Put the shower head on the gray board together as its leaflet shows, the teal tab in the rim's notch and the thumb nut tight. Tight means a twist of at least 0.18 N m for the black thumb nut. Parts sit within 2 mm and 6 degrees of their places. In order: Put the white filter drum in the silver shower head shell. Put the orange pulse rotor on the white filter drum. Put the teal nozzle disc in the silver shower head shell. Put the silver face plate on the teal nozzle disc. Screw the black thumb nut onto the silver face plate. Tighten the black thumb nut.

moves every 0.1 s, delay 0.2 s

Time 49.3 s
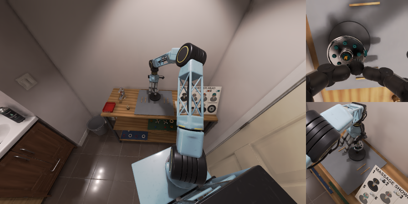C547 R505679474500600499485499401019t500477658i530596676m500519660r470595676e548557381

hold
Rt500506497i500499501m500491496
R500500500501500500500t500504498m500494498
Rt500503498i500502499m500495498r500502499
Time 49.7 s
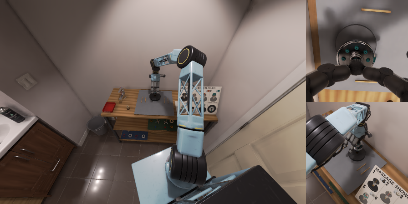C547 R507679477500600499496499400019t500477658i530596676m500519660r470595676e550560383

Ri500504498r500504498
Ri500505497r500505498
R499501500i500505497r500505498
R498503501
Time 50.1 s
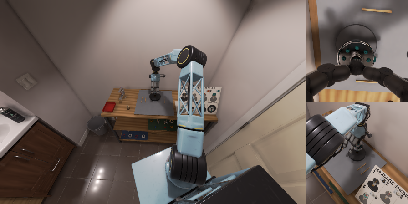C547 R507679477500600500496500400019t500477658i530597676m500519660r470596675e550560383

R498504501
R499505500
R500505500
R500505500
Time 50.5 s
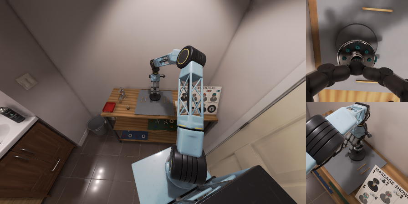C547 R507680478500600500496500400019t500477658i530601673m500519660r470601673e550560383

R500506500
R500506499500503500500
R499504500500519500500
R499503501500536499500
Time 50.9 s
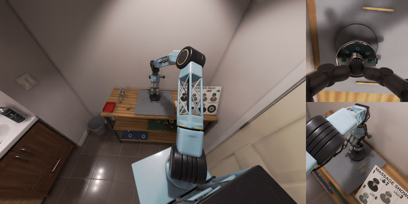C547 R507682478500600500496500400019t500477658i530602673m500519660r470601673e549561384

R499503501500545499500t500504498i500498501m500494497r500498501
R499503501500547500500t500505498i500496502m500493497r500496502
R500502501500547500500t500506498i500495503m500492497r500495502
R500502501500547500500i500496502m500491497r500496502
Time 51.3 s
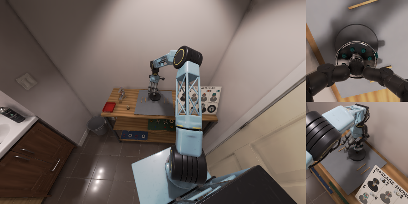C547 R507683478500600500454500411019t500476658i530601673m500519659r470601673e544560384

R500502501500548500500t500507497i500497502m500490496r500497501
R500502501500549500500i500498501
R500503501500549500500i500498501
R500503501500548500500r500499500
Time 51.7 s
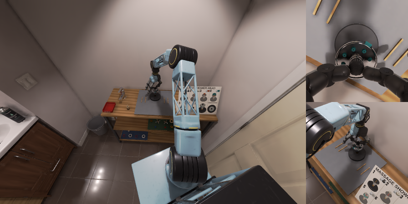C547 R507683478500600500407500463019t500476658i530597675m500519660r470596676e537557382

R500503501499548500500
R500503501499549499500
R500503501500549499500
R500503501501548499500
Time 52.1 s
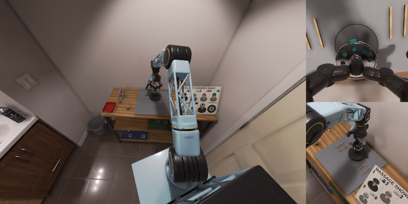C547 R507683479500600500406500533019t500476658i530595676m500519659r470594676e529556382

R500503501500548500500
R500503501500549500500
R500503501500549500500
R500503500500548499500
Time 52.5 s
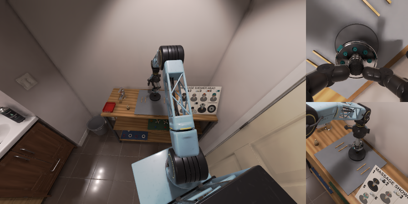C547 R508683479500600500451500587019t500476658i530595676m500519659r470594676e521556381

R500503500500548499500
R500503500501548499500
R500503500501549499500
R500503500500549500500
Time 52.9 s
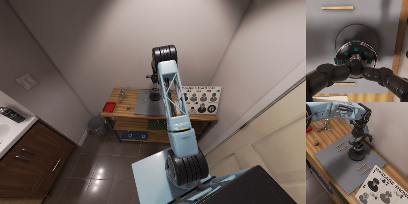C547 R508683478500600499521501598019t500476658i530595676m500519659r470594676e513556379

R500503501500548500500
R500503501500548499500
R499503501500547499500
R499503501500547499500
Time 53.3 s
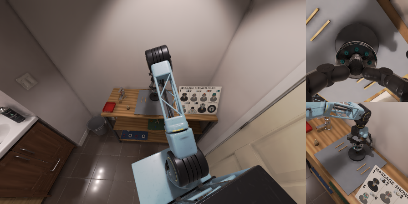C547 R508683478499600500580501559019t500476658i530595676m500518659r470594676e505557378

R499503501500547499500
R499503501500546499500t500506498m500493498
R499503501500546499500t500502499m500497499
R500503501500547500500t500499500m500499500
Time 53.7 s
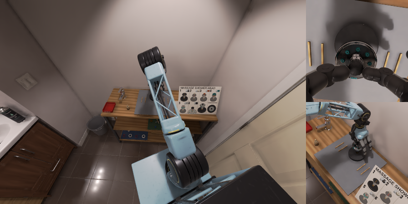C547 R508683477500600500600500493019t500476658i530595676m500519659r470594676e497559377

R500503501500547500500m500501500
R500503501500546499500t500498500
R499502501500540499500t500498500m500502500
R498501500500523500500t500496500i500502499m500504500r500502499
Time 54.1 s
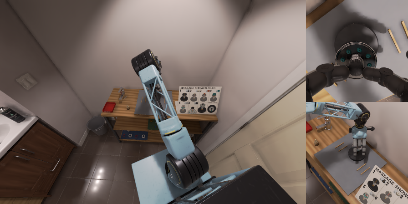C547 R507683477500600500573500431020t500475657i530595676m500519659r470594676e489562375

R500501500500508500500t500494500i500511494m500508500r500511495
Rt500496500i500517491m500509500r500520489
Rt500498500i500517490m500505500
R499499500500494500500i500516489m500501501r500515490
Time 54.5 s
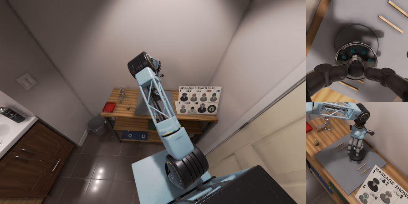C547 R507684477500600500542500409026t500473657i530596676m500522659r470595675e485565375

R500500500500477500500t500498501i500513490m500501501r500512491
R501501501500461501500i500510492r500510493
R502501501500455501500i500506495m500501500r500506495e515494503
R501501501500454500500
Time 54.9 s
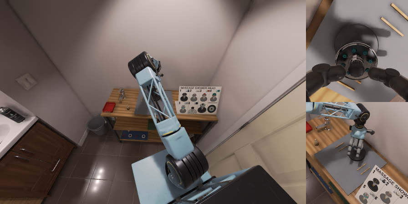C547 R507684477500600500555500416036t500469657i530618662m500528660r470618662e487564375

R500501500500454500500r500501499
R500501500500454501500r500504496
R501501501500455501500
R500501501500455500500r500503497
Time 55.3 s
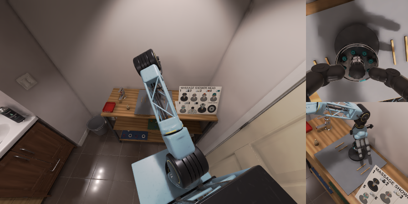C547 R507684478500600500596500471038t500468658i530624657m500529660r470621660e494561376

R499501501500454500500r500504497
R500501501500454501500
R500501501500453501500r500502498
R500501500500453500500
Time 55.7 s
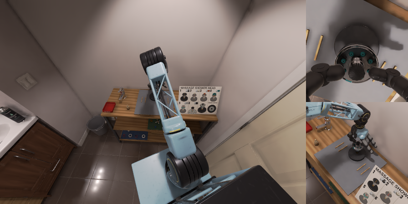C547 R507685478500600500592500538038t500468658i530624657m500529660r470623659e501559378

R499500500500453500500
R499500500500453501500
R500499500500452501500
R500499500500452500500
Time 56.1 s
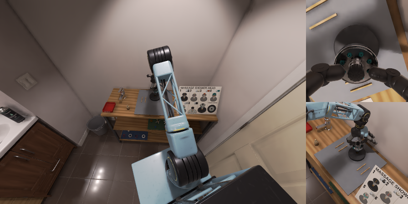C547 R507685478500600500552500585038t500468658i530624657m500529660r470625657e509557379

R499499500500453500500
R499500500500453501500
R500500500499453501500
R500500499500453500500
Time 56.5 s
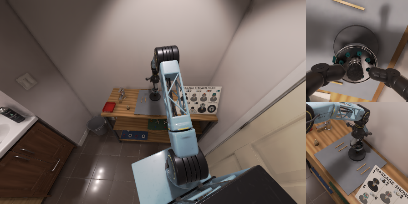C547 R507685479500600500474500597038t500468658i530624657m500529660r470625657e517556380

R500501499500452500500
R500500499500452500500
R500500499500453501500t500502500m500499500
R500500499500453501500t500501499
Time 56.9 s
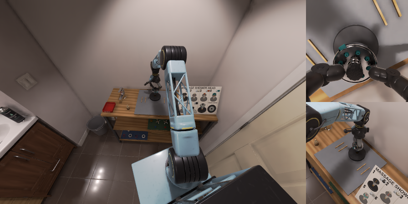C547 R507685478500600500417500555038t500468658i530624657m500529660r470625657e526557381

R500499499500453500500t500503498i500498502m500495498r500498502
R500500499500453500500t500503500i500501500m500497500r500499500
R500500499500454500500t500502500i500499501m500497499r500499501
R501500500500454501500t500500501i500501499m500500501r500501499
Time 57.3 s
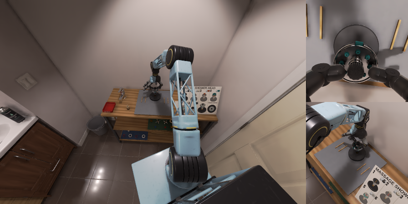C547 R507685478500600500401500487035t500469658i530624657m500528660r470625657e534557382

R501500500500455501500m500498500
R501501499500455500500m500500501
R500500499500454500500t500503500m500497500
R500500500500454500500t500507499m500495500
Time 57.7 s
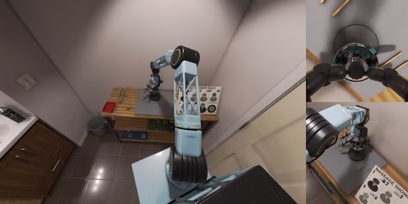C547 R507685478500600500433500426032t500471658i530623659m500526660r470624657e542560383

R501500500500462500500t500510500
R501500500500480501500t500504500m500495500
R500500500500502500500t500499499i500502498m500497499r500499501
R499500499500525500500t500501497i500499501m500492496r500494505
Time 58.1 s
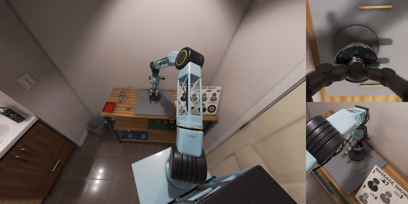C547 R507685478500600500486500401025t500474658i530623659m500523660r470624657e549563385

R499500499500540500500t500505496i500494505m500488494r500493506
R500500500500546500500i500491507r500492506
R499500501500546500500t500508497i500491507m500489495r500492506
R499499500500546500500i500492506m500489495r500492506
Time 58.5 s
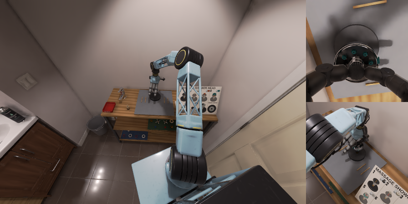C547 R507685478500600500473500404023t500474658i530621660m500521660r470621660e546561384

R500499500500546500500i500492505r500492505
R499499500499546499500i500494504r500492505
R499500500499547499500i500495503r500492505
R499500500500547500500i500495503r500492505
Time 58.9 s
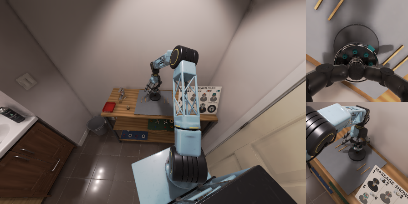C547 R507685478500600500417500444022t500475657i530611668m500520660r470612667e538558383

R499499500501547500500r500492505
R499500501500547499500
R499500501500548499500i500497501r500496502
R499500501500548500500
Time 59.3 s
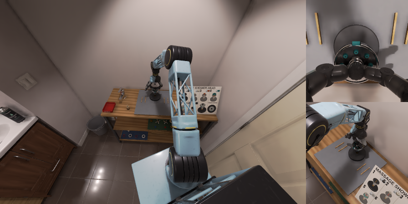C547 R507685478500600500401500511022t500475657i530604672m500520660r470602673e530557382

R499499500500548500500i500497501
R499500501500547499500i500496502r500499500
R499500501500547499500i500495502r500499500
R499500501500548500500
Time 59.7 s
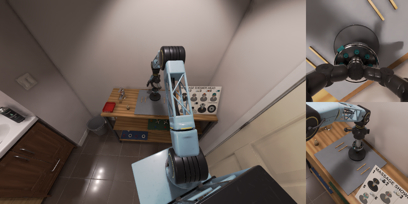C547 R507685478500600500440500580022t500475658i530600674m500520660r470597676e522556381

R499500501500548500500i500497501r500498500
R499500501500547499500
R499500501500547499500
R499500501500548499500
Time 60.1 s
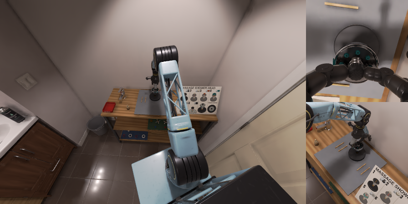C547 R507686478499600500499500600022t500475658i530595676m500520660r470596676e514557380

R499500501500548500500
R499500501500548500500
R500500500500547499500
R500500500500546499500
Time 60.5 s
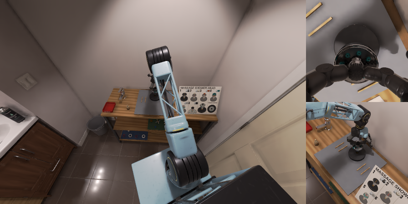C547 R507686478500600500572500570022t500475658i530595676m500520660r470594676e506558379

R499500500500545499500
R499500500500545500500
R499500500500546500500
R499500500500546499500
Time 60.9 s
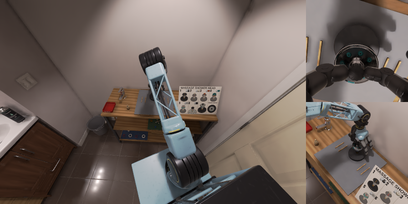C547 R507686478500600500600500507022t500475658i530595676m500520660r470594676e498560377

R499500500499546499500t500506498m500490496
R499500500499545500500t500502499m500495498
R499500500500545500500t500499500m500499500
R499500499500537499500m500500499
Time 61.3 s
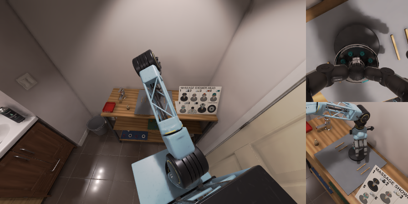C547 R507686478500600500586500449022t500476658i530595676m500521660r470594676e490563376

R499500499500519499500t500499500
R500501500t500499499m500500499
R501500500500500500500t500497500i500504498m500502500r500504498
Rt500494500i500510495m500505500r500510495
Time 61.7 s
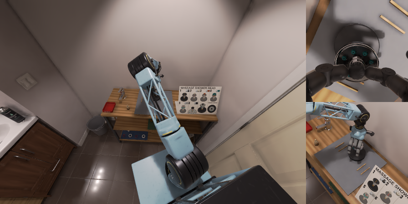C547 R507685477500600500542500409025t500474658i530595676m500523660r470594676e485566375

Rt500495500i500519489m500506499r500515492
Rt500498500i500520488m500504500r500521488
R500500500500493500500i500518488m500501500r500515490
R501500500500475500500t500499500i500511491m500501500r500512492
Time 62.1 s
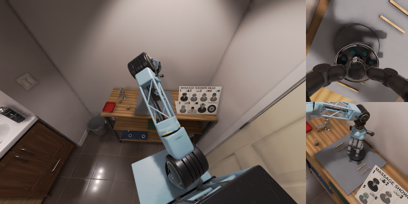C547 R507685478500600500542500409033t500470658i530604671m500527660r470603672e485566376

R501500500500460500500i500506495m500501500r500508493
R502500500500455500500i500503497r500506495e514493503
R501500501500454500500i500503497
R500500501500454500500i500505496r500505496
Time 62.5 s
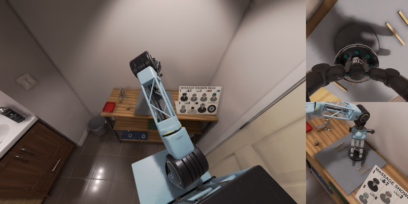C547 R507685478500600500569500428036t500469657i530620661m500529660r470622659e489564376

R500499500500454501500r500505496
R501499500500455501500r500505496
R501500501500455500500r500501499
R500500501499454500500
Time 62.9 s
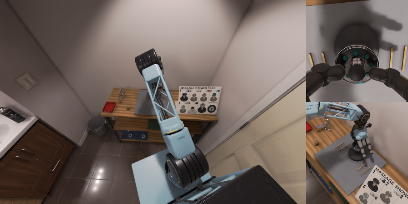C547 R507686478500600500599500489037t500469657i530622660m500529660r470624658e496561377

R499499500499454501500
R499499500500453501500
R500499501500453501500
R500500501500453500500
